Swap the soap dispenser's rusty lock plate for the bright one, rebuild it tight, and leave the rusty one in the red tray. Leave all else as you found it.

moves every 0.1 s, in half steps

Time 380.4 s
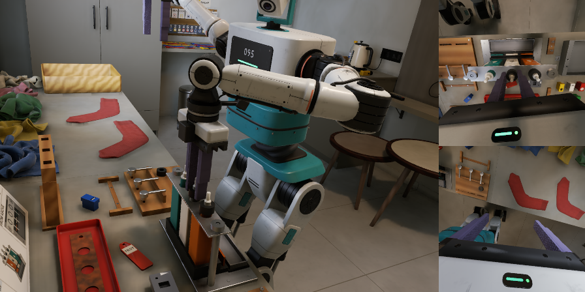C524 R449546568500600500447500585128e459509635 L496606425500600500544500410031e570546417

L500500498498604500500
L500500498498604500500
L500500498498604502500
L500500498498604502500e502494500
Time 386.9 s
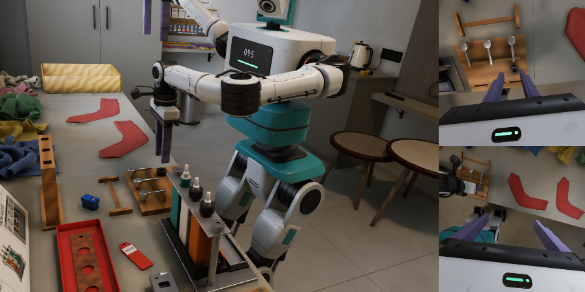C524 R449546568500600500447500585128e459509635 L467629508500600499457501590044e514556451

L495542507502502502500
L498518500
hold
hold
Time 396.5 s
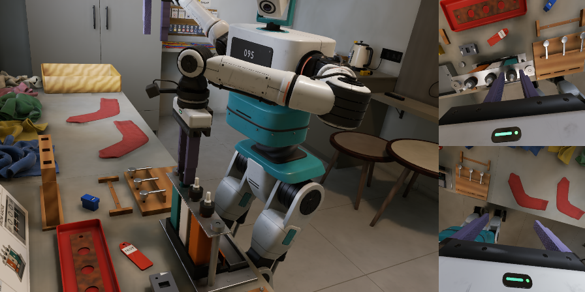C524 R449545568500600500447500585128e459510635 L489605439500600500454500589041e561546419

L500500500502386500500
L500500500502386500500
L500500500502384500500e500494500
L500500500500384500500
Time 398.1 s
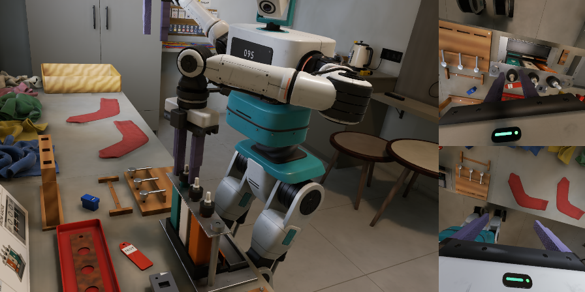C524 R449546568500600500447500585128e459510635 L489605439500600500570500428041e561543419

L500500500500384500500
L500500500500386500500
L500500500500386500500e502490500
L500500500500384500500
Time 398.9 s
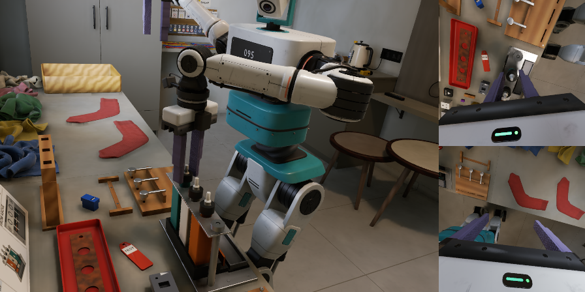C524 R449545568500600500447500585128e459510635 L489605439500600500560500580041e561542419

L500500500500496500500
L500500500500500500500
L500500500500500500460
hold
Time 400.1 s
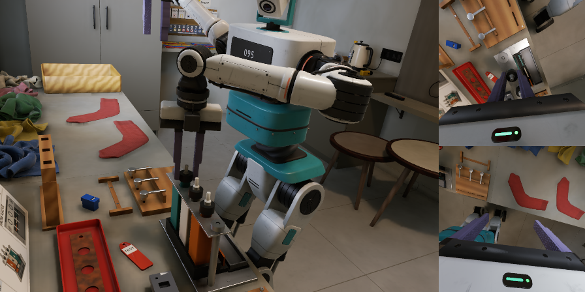C524 R449545568500600500447500585128e459509635 L489605440500600500600500501030e561543419

L500500500500616500500
L500500498500614500500
L500500500498614500500
L498500500498616502500
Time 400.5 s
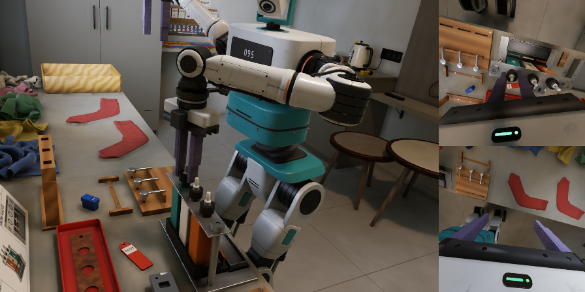C524 R449545568500600500447500585128e459509635 L489605440500600500564500424030e561544419

L498500500500616502500e500500500
L500500500500616500500
L500500500500616500500
L500500500500616500500
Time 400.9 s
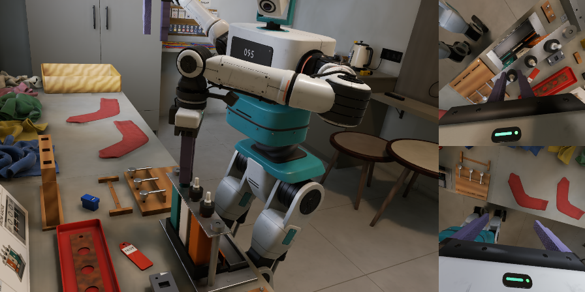C524 R449545568500600500447500585128e459509635 L489605439500600500492500400030e561545419

L500500500500616502500e502496500
L500500500500616502500
L498500500498616500500
L498500500498616500500
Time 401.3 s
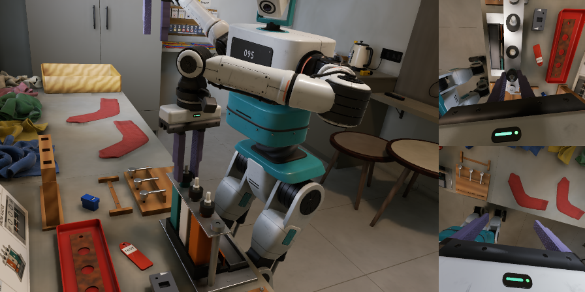C524 R449545568500600500447500585128e459510635 L489605440501600500412501453030e561545419

L500500500500614502500
L500500500500614502500
L500500500498616500500
L500500500498616500500e500498500
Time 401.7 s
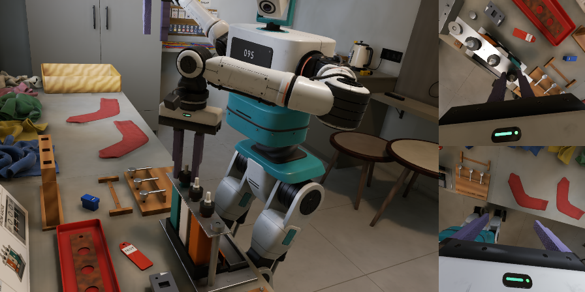C524 R449545568500600500447500585128e459510635 L489605440501600500408501538030e561546419

L500500500500616502500
L500500500500616502500
L500500500500616500500
L500500500500616500500
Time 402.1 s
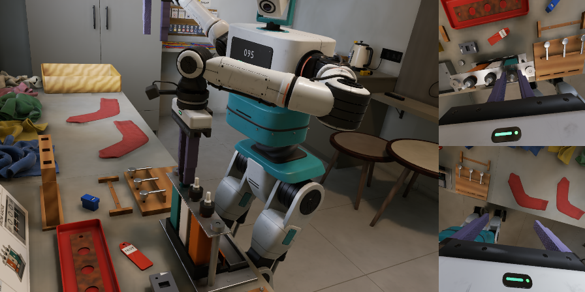C524 R449546568500600500447500585128e459509635 L489605439500600500471500596030e561546419

L500502500500608500500e500498500
L500500500500566500500
L500500502500522500500
hold
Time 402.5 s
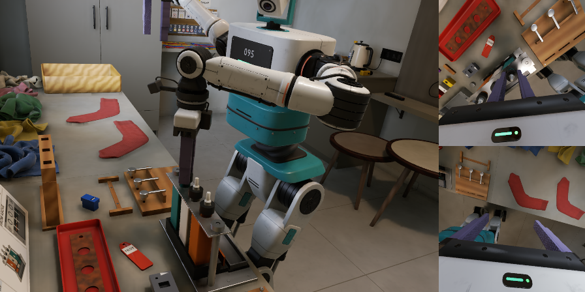C524 R449546568500600500447500585128e459509635 L489606439501600500512500599030e561546419

hold
L500500500
hold
L500500500500500502511
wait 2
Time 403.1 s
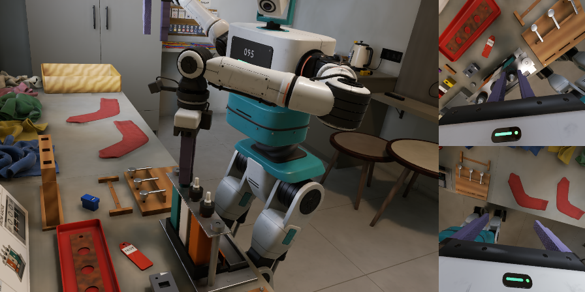C524 R449545568500600500447500585128e459509636 L489606439500600500512500599038e561546419

hold
L500500500500474500500
L500500500502426500500
L500500500502396500500
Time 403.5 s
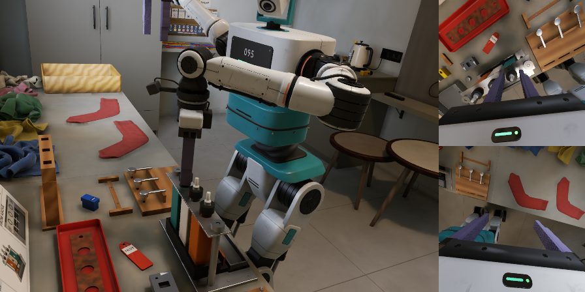C524 R449545568500600500447500585128e459509636 L489606439500600500485500599041e561546419

L500500500500386500500
L500500500500384500500e502490500
L500500500502384500500
L500498500502384500500
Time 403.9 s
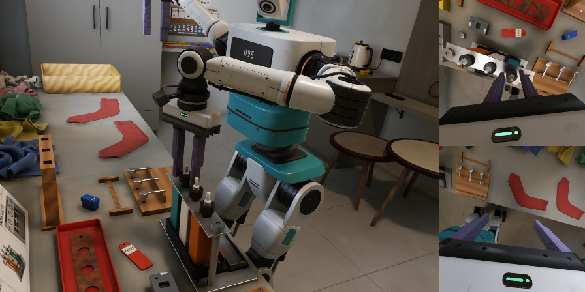C524 R449546568500600500447500585128e459510635 L489606439500600500414500552041e561545419

L500500500500386500500
L500502500500386500500
L500500500502384500500
L500500500502384500500
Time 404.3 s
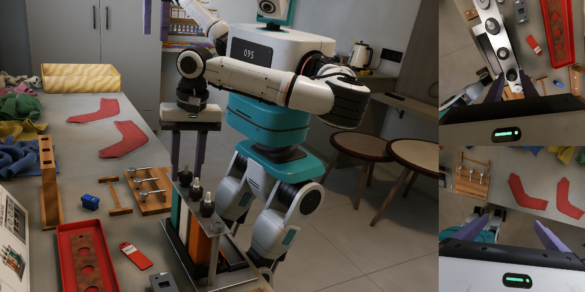C524 R449545568500600500447500585128e459509635 L489606440500600500406500466041e561545419

L500500500500384500500e500494500
L500500500500386500500
L500500500500386502500
L500500500500384500500
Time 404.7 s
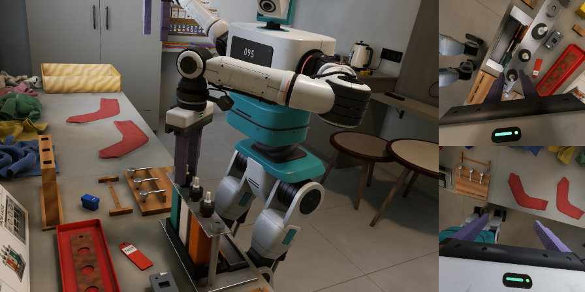C524 R449546568500600500447500585128e459509635 L489606440500600500466500406041e561545419

L500500500502384500500e502492500
L500500500502384500500
L500498500500384500500
L500500500500386500500
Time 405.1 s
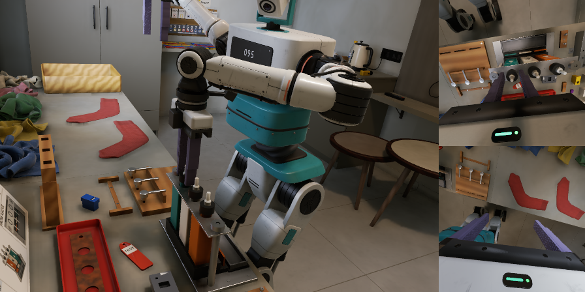C524 R449545568500600500447500585128e459509635 L489606439500600500552500415041e561544419

L500500500500386500500
L500500500500384500500
L498500500500384500500e502490500
L500500500500386500500
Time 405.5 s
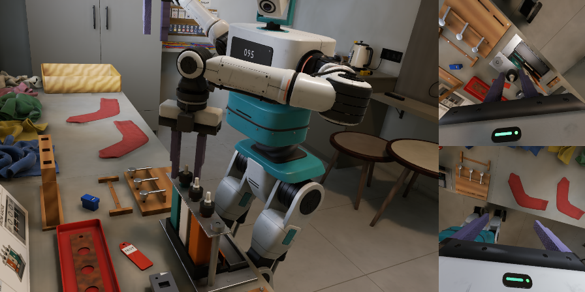C524 R449546568500600500447500585128e459509635 L489606439500600500599500486041e561543419

L500500500500386500500
L500500500500384500500
L500500500500384500500
L500500500500412500500
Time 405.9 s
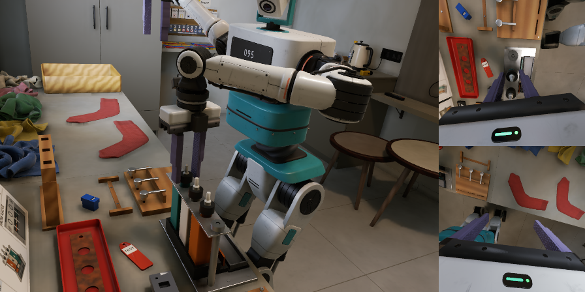C524 R449545568500600500447500585128e459509635 L489606439500600500574500568041e561543419

L500500500500458500500
hold
hold
L500500500500500500460
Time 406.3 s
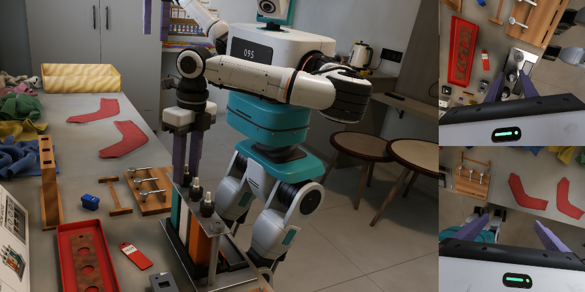C524 R449545568500600500447500585128e459509635 L489606439500600500560500580041e561543419

hold
hold
hold
hold
hold
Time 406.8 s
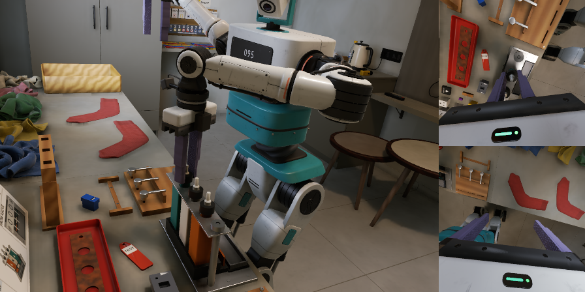C524 R449545568500600500447500585128e459509635 L489606439500600500560500580031e561543419

L500500500500510500500
L500500500500550500500
L500500500500592500500
L500500500500612500500e500500500
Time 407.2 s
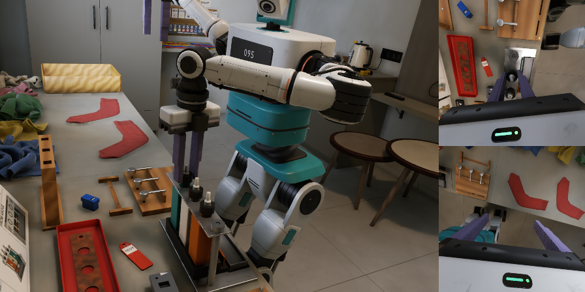C524 R449545568500600500447500585128e459509635 L489606439500600500585500553031e561543419

L500500500500616500500
L500500500500616500500
L500500500500614500500
L500500500500614500500e500500500
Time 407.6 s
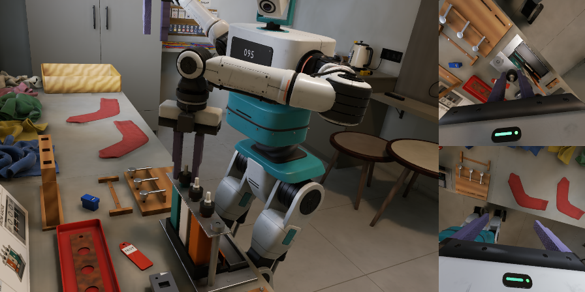C524 R449545568500600500447500585128e459509635 L489606439500600500598500479031e561544419

L500500500498616502500
L500500500498616502500
L500500500500616500500
L498500500500616500500
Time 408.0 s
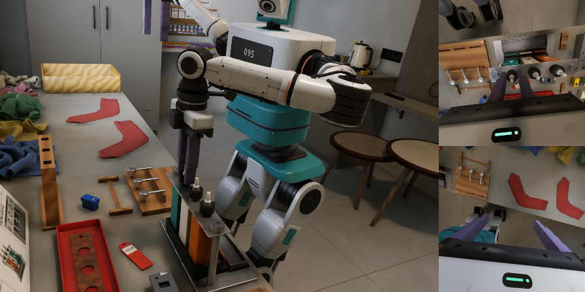C524 R449546568500600500447500585128e459509635 L489606439500600500535500406031e561545419

L498500500498616500500e500498500
L500500500498616502500
L500500500500616502500
L498500500500616500500
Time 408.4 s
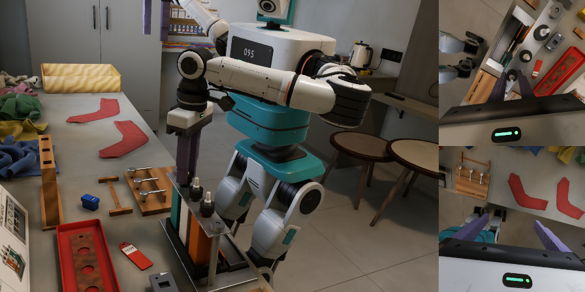C524 R449545568500600500447500585128e459509636 L489606440500600500459500409031e561545419

L498500500498616500500
L500500500498614502500e502496500
L500500500500614502500
L500500498500616500500
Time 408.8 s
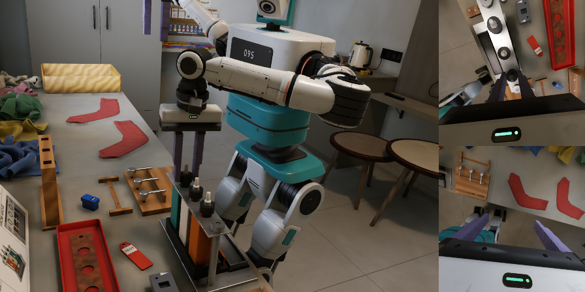C524 R449546568500600500447500585128e459510635 L489606440500600500401501484031e561545419

L500500500498616502500
L500500500498616502500
L500500500500616500500
L500500500500616500500e500498500
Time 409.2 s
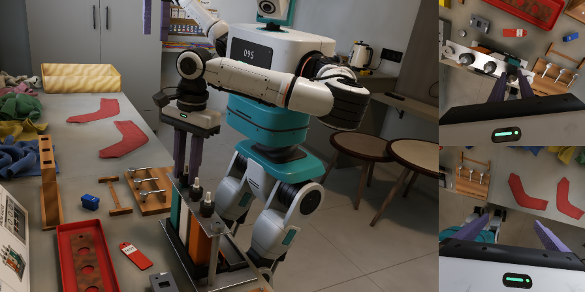C524 R449545568500600500447500585128e459510635 L489606439501600500426500567031e561546419

L500500500500616502500
L500500500500616502500
L500500500500608500500
L500500502500566500500
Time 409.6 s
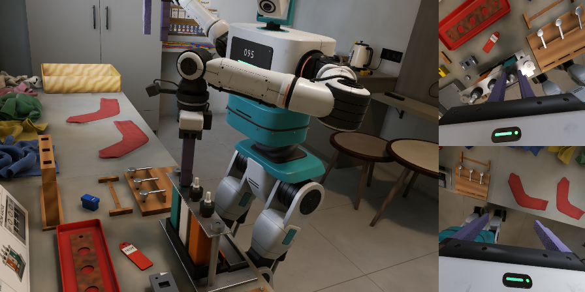C524 R449546568500600500447500585128e459509635 L489606439500600500502500600031e561547419

hold
L500500502500504500500
hold
L500500500
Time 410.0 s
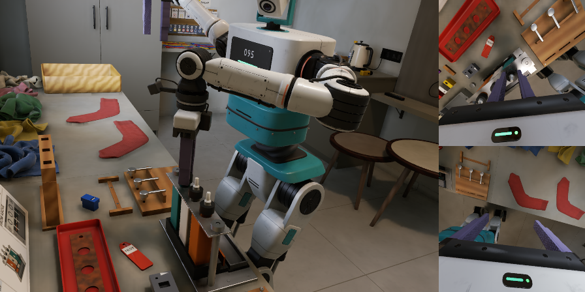C524 R449546568500600500447500585128e459509635 L489606439501600500512500599031e561547419

L500500500500500502510
hold
hold
hold
